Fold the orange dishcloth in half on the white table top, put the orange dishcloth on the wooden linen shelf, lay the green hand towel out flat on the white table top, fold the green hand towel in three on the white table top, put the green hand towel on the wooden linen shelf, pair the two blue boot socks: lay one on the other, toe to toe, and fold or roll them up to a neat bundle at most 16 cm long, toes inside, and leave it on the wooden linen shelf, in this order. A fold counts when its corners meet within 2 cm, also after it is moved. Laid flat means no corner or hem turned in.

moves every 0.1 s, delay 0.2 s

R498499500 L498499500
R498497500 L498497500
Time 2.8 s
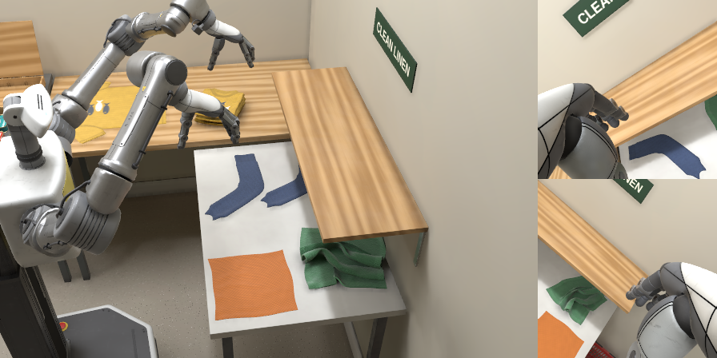C540 R464695525500600500596500528103t509490633i525612635m507613635r489613631e412692452 L472712642500600500404500472104t509510633i525388635m506387635r489387631e385707682

R499491500e502492501 L499491500e502492499
R499483500e502483501 L499482500e502484500
R498476501e502477502 L498475500e502478499
R498472500e502476504 L497472500e502477497
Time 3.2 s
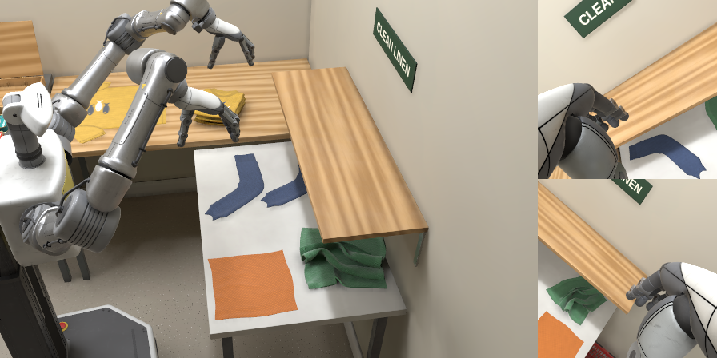C540 R465693525500600500596500528103t509490633i525612635m507613635r489613631e412691452 L472709642500600500404500472104t509510633i525388635m506387635r489387631e385706681

R498473500e502477504 L498474500e502478497
R499478500e501479502 L499479500e502480499
R499479501e501480501 L499480501e502481499
R499479501e502480501 L499479501e502481500
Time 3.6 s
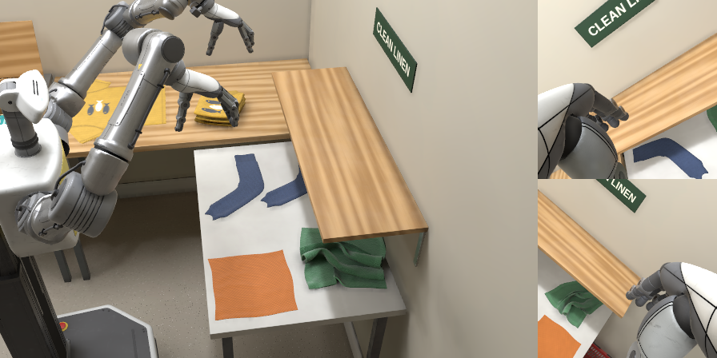C540 R464682525500600500596500528103t509490633i525612635m507613635r489613631e412681452 L471699642500600500404500472104t509510633i525388635m506387635r489387631e385696681

R498481501e502480500 L498480500e502481500
R498486500e501482498 L498486500e501484502
R498493500 L498493500
hold
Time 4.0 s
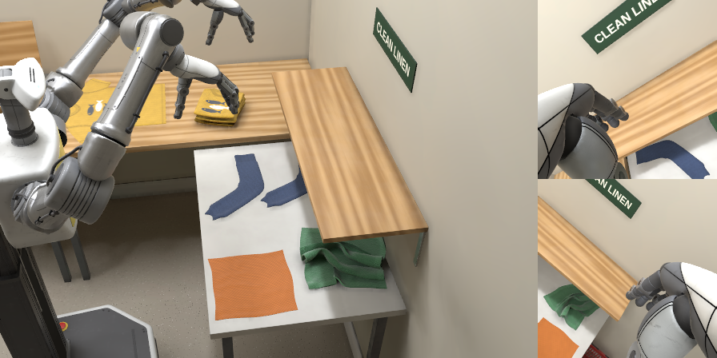C540 R464674526500600500596500528103t509490633i525612635m507613635r489613631e412672452 L472690642500600500404500472104t509510633i525388635m506387635r489387631e385687681

hold
hold
hold
B501500499
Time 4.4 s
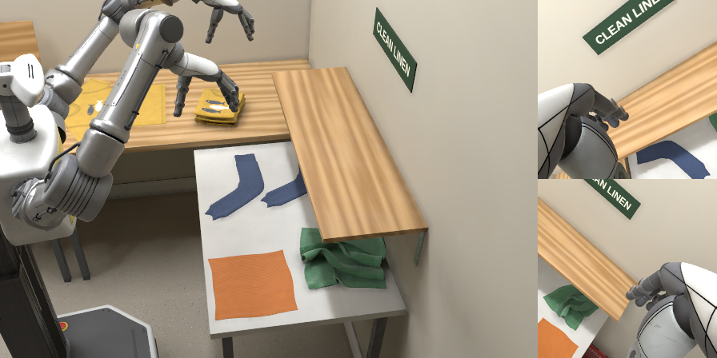C540 R465673526500600500596500528103t509490633i525612635m507613635r489613631e412670452 L472690642500600500404500472104t509510633i525388635m506387635r489387631e385685682

B508502491
B519505477
B530508465
B534509461
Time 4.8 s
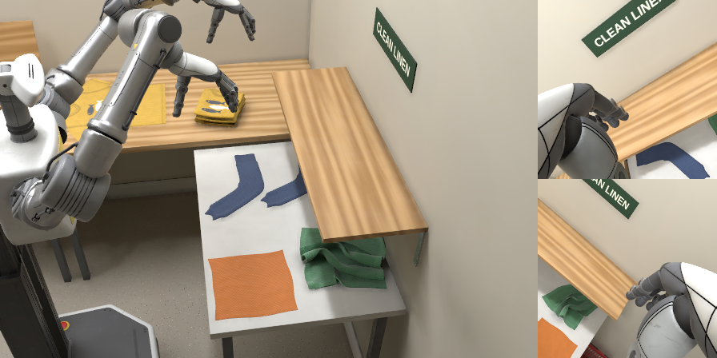C540 R464672524500600500597500526103t509490633i525612635m507613635r489613631e412670451 L474689640500600500403500474104t509510633i525388635m506387635r489387631e387685682

B530507465
B519504478
hold
hold
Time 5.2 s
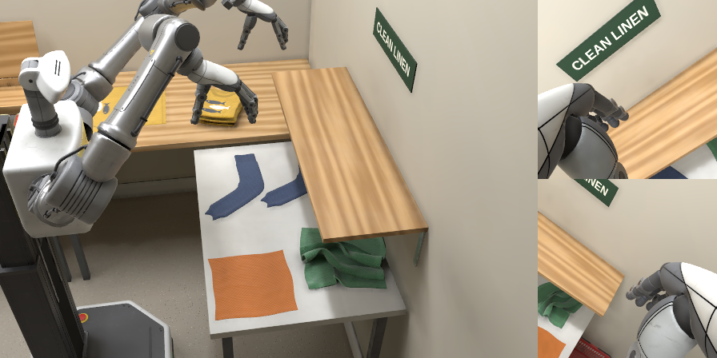C540 R476674517499600500599501515103t509490633i525612635m507613635r489613631e412670450 L498691632499600500401499484104t509510633i525388635m506387635r489387631e412685681

hold
R500499501
hold
hold
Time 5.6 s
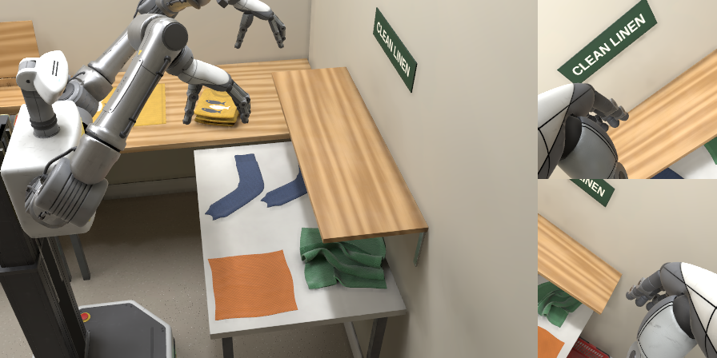C540 R471672515501600500599499515103t509490633i525612635m507613635r489613631e411670449 L493688630501600500401501485104t509510633i525388635m506387635r489387631e415685681

hold
hold
hold
hold
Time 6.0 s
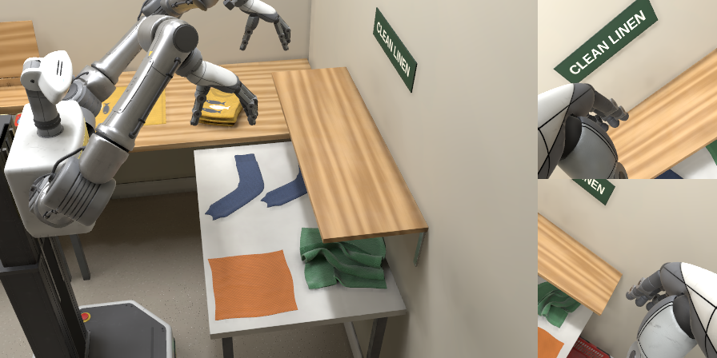C540 R475673516499600500599501515103t509490633i525612635m507613635r489613631e412670449 L497690631499600500401500485104t509510633i525388635m506387635r489387631e415685680

R501500501
R503502503501501500500
R503504506503502500500
R503506510506503500500
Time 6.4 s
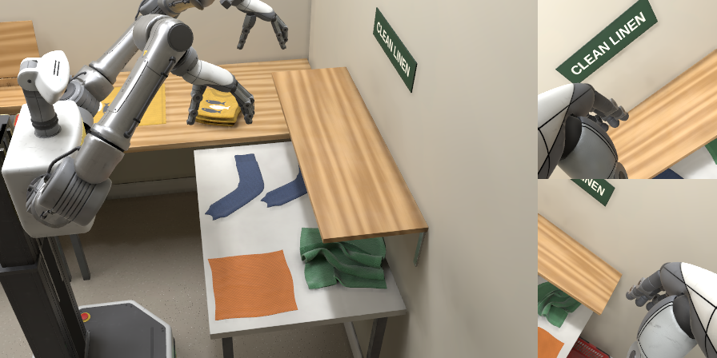C540 R474673516500600500599500515103t509490633i525612635m507613635r489613631e412670449 L496689631500600500401500485104t509510633i525388635m506387635r489387631e415685681

R504509513509504501500
R505512517512505501500
R508515522515507502500
R509517525518508503500
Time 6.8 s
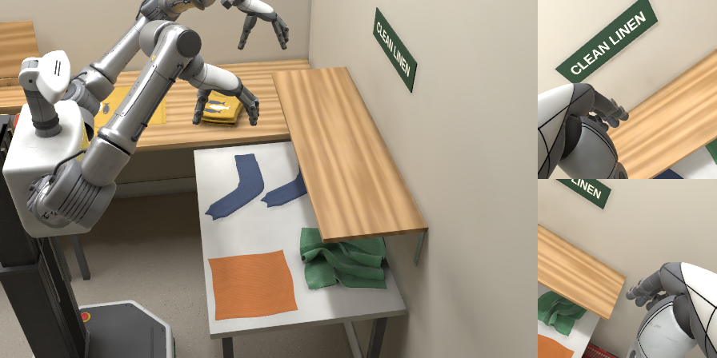C540 R476677521499599510600500510103t509490633i525612635m507613635r489613631e413671449 L496690631500600500401500485104t509510633i525388635m506387635r489387631e415685681

R508520529520509505500
R507521531523510506500
R505521533526512508500
R503521534529514512500
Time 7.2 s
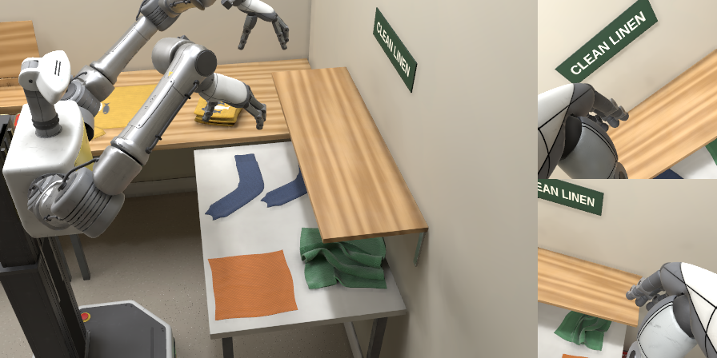C540 R480684533496593537600505498103t509490633i525612635m507613635r489613631e416675447 L496690631500600500401500485104t509510633i525388635m506387635r489387631e415685681

R501522534532515515500
R500522533534515518500
R497521532535516522500
R495520529536518527500e511523492
